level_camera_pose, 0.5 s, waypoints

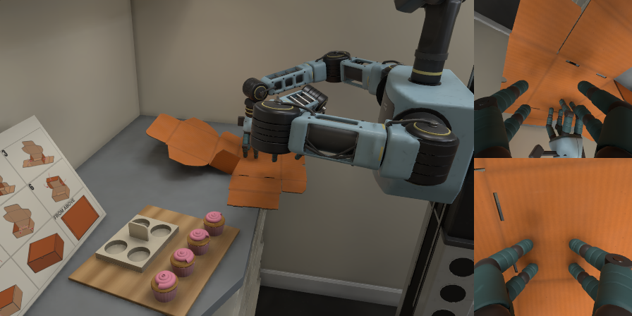R 71 587 1233, 0 100 0, -18 0 -98, 44, tips 18 -33 130, 19 28 130, -19 29 130, -19 -29 130. L 163 518 1083, -20 89 40, -93 -5 -35, 62, tips 19 39 131, 19 -39 131, -19 -39 131, -19 39 131. Base. Camera 1463, 1 45 89, 100 -3 0
R518647558500600500482500402044t500500500i500500500m500500500r500500500 L541629521480589540407495465062t500500500i500500500m500500500r500500500 B500500500

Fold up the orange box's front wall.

R518648558500600500482500402054t500498501i500507501m500506501r500494501 L549634517461585534408462490062
